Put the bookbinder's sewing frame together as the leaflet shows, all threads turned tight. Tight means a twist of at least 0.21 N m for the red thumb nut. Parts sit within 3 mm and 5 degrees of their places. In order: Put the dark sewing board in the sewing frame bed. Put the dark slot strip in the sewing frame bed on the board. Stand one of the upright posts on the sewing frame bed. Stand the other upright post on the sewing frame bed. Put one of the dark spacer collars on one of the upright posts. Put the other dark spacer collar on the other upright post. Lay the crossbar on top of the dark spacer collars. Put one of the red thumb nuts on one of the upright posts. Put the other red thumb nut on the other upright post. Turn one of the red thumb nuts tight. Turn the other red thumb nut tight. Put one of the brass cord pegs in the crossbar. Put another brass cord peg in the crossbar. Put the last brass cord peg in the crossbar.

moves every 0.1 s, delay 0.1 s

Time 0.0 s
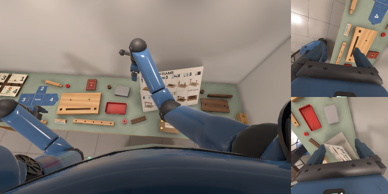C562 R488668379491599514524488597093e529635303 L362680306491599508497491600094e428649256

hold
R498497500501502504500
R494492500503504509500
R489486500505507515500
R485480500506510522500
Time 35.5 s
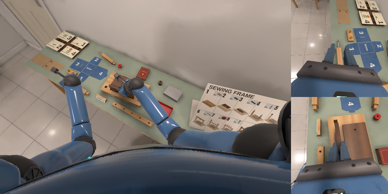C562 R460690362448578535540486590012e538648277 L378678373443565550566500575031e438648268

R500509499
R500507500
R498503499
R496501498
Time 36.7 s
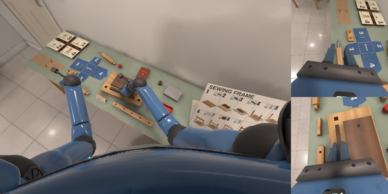C562 R460696363442577526541500591012e538648280 L378678373443565550566500575031e438648268

R500508500
R501507500
R502507500
hold
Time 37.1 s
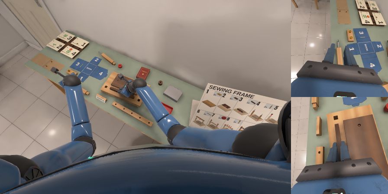C562 R459697363441576527541500591012e537647281 L378678373443565550566500575031e438648269

hold
hold
R502507499499500500510
R502507499500500500506
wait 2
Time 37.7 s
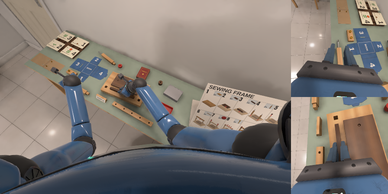C562 R460697363441576527541500591012e537647281 L378678373443565550566500575031e438648269

hold
hold
hold
hold
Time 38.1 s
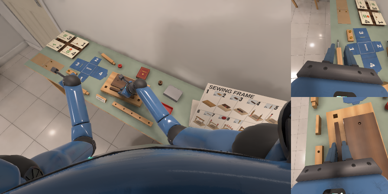C562 R460698363441576526541500591018e538648280 L378678373442565550566500575031e438648268

R500500501499500498500
R499498501498500496500
R499496501498500496500
R500496500498500496500
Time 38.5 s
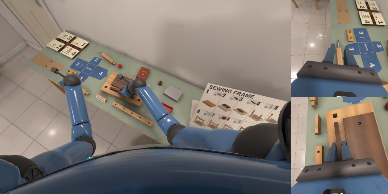C562 R460698363444579525541500591018e536647281 L378678373443565550566500575031e438648268

R500496500499500496500
R499495500499500496500
R499496500498500497500
R500497500498500497500
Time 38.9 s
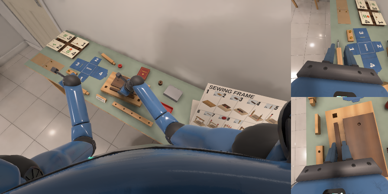C562 R459696363448583523541500591018e534646283 L378678373442565550566500575031e438648268

hold
hold
hold
R500499500500500500488
hold
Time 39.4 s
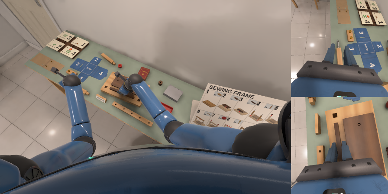C562 R460696363450584522541500591018e534645284 L378678373443565550566500575031e438648268

hold
hold
hold
hold
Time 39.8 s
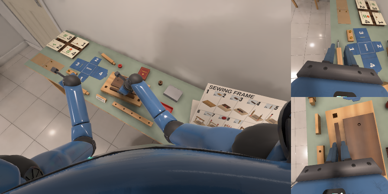C562 R460696363450584522541500591012e534645284 L378678373443565550566500575031e438648268

R500499500501500501500
R500497500501500502500
R500496500502500503500
R500495500502500504500
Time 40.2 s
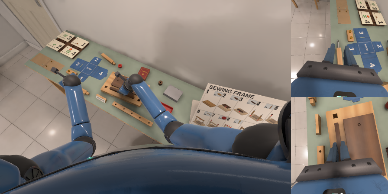C562 R459695363449583523541500591012e535646283 L378678373443565550566500575031e438648268

R500496500502500504500
R499496500502500503500
R499497500501500502500
hold
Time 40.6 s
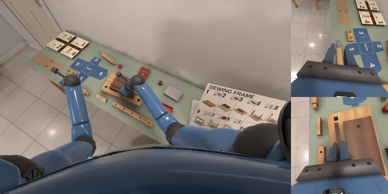C562 R459693363445580525541500591012e536647282 L378678373443565550566500575031e438648268

R499499501501500501500
R499500501
R499500500501500502500
R499501500
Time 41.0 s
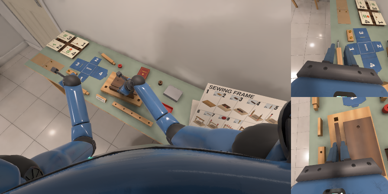C562 R459693363444579525541500591012e536647281 L378678373442565550566500575031e438648268

R499501500501500502500
R500502500
R500503500501500502500
R500504500
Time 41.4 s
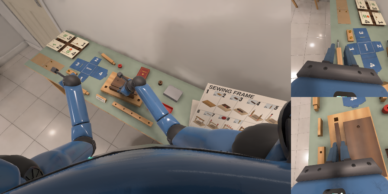C562 R459694363442577526541500591012e537647280 L378678373442565550566500575031e438648268

R500505500500500501500
R500506500
R500507500
R500507500
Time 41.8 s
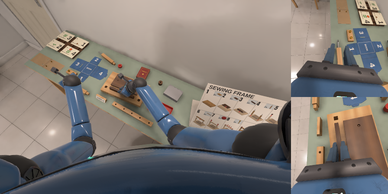C562 R460697363441576526541500591012e537648280 L378678373443565550566500575031e438648268

R500506500
hold
hold
R500501500500500500513
hold
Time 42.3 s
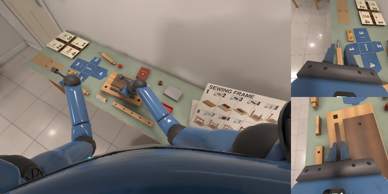C562 R460698363441576526541500591012e537647280 L378678373443565550566500575031e438648268

hold
hold
R501498500 L502500500500500500509
R506488497 L511501499499497495500
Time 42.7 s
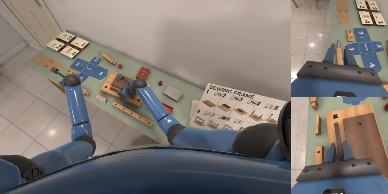C562 R460698363441576526541500591025e538648280 L379678373443565550566500575031e438648268

R513476496501499499500 L523503498497493488500
R520468498506492494500 L536504498495490480500
R524464501511485488500 L546506498494487475500
R526464505515479483500 L550505499493485473500
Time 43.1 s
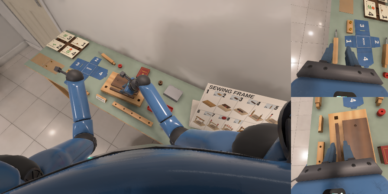C562 R468685362445579527530489595025e540649278 L393680372456581538552489584040e439647274

R528465508517476479500 L552506498492485472500
R528465510518475478500 L553506498492485472500
R527465510518474479500 L554505498492485471500
R527465509518474479500 L554503498493485471500
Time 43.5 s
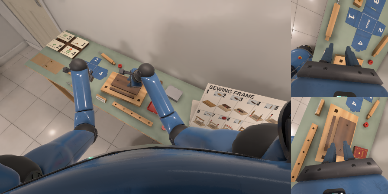C562 R480670366460586532486460591025e539647281 L416683371487597521525483595040e439643282

R528464510519475478500 L554502499493485471500
R528464510519475478500 L554502499492485472500
R527463510518475479500 L553501500493486472500
R526463511518475479500 L550501500493487473500
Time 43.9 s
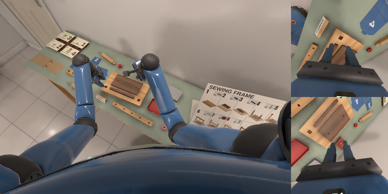C562 R492654370474586544441450563025e538646284 L440683371525596512497488599040e439641286

R526463511518475479500 L544500500494487476500
R526463510518475479500 L532499500496490482500
R526463510519475479500 L522499500497494488500
R526463510519475479500 L511500500499497494500
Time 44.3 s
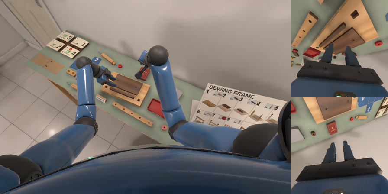C562 R504637375480578559410462521025e540646287 L455683371549587511480499598040e439641286

R525463510518475479500 L503500500500499498500
R523465509517477480500
R519469508515480482500
R514477506511485487500 L500500500
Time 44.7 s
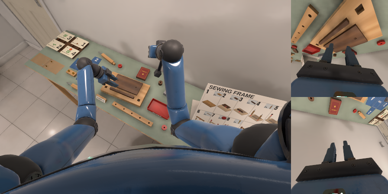C562 R514622379479567571402490481025e542645290 L455683371550586511480499598040e439641286

R509485504507490492500
R505492502504495496500
hold
hold
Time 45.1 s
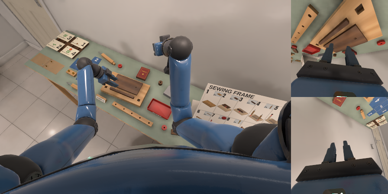C562 R516618380477564573404499471025e543644291 L455683371550586511480499598040e439641286

hold
B500501499
B501505496
B502511493
B503517489
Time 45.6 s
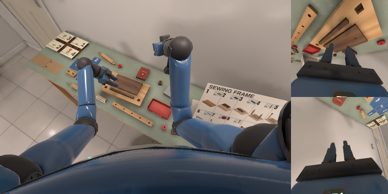C562 R516618380477564573404499471025e542645291 L455683371550586511480499598040e438641286

R497500500500500499500 B504523485
B505528481
B506533477
B507538474
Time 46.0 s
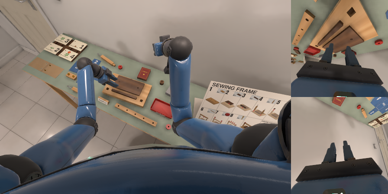C562 R516618380478564573404500471025e543645291 L455683371550586511480499598040e439641286

B508543471
B509546468
B510550465
B511555462
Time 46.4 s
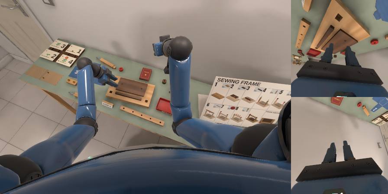C562 R516618380478564573404500471025e543645291 L455683371550586511480499598040e439641286

B511559460
B512561458
B513563456
B514566454
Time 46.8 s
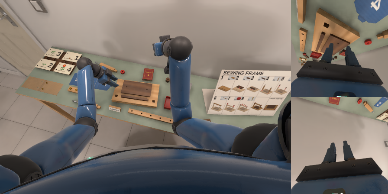C562 R516618380478564574404500471025e543645291 L455683371550586511480499598040e439641287

B514568453
B514570452
B514571452
B515570452
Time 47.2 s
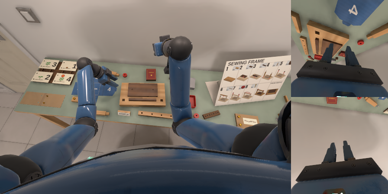C562 R516618380478564573404500471025e543645291 L455683371550586511480499598040e439641286

B515570451
B515571451
B514570452
B514568453
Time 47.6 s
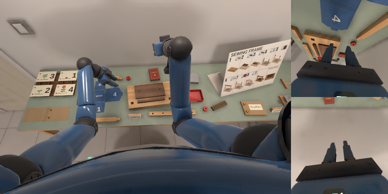C562 R516618380478564573404500471025e543645291 L455683371550586511480499598040e439641286

B514566454
B513564456
B512562457
B512559459
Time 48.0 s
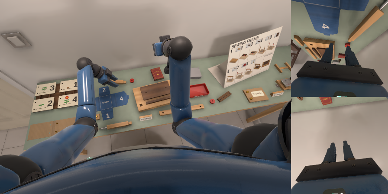C562 R517618380478564573404500471025e543645291 L456683371550586511480499598040e440641286

B511555462
B510551465
B509548467
B508544470
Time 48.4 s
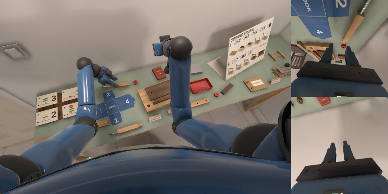C562 R517618380478564573404500471025e544645291 L456683371550586511480499598040e440641286

B507539473
B506533477
B505528480
B504524484
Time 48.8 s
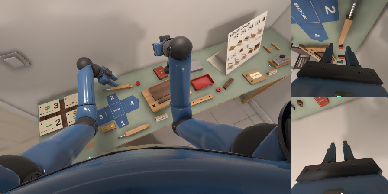C562 R517618380478564573404500471025e544644291 L456684371550586511480499598040e440641286

B503518487
B502512491
B501507495
hold
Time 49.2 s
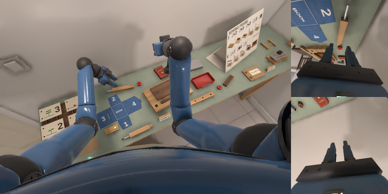C562 R517618380478564573404500471025e544644291 L456684371550586511480499598040e440641286

hold
hold
hold
hold
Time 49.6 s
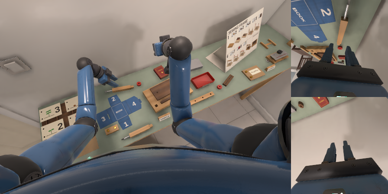C562 R516618380478564573404500471025e543644291 L455683371550586511480499598040e439641286

hold
R514500499500503500500
R532499497500507500500
R550499495500511500500
